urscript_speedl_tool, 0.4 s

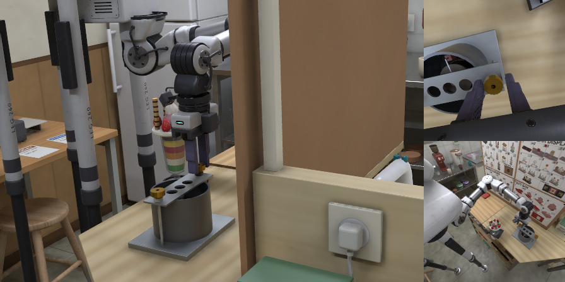R -52 422 1212, 1 100 0, 51 -1 86, 33. Base. Camera 551, -2 29 96, 100 6 0

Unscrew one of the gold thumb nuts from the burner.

speedl(in_tool([-0.001, 0.000, 0.000, 0.00, -0.01, 2.08]), a=5)
rq_move(178)
set_base([0.000, 0.000, 0.000])
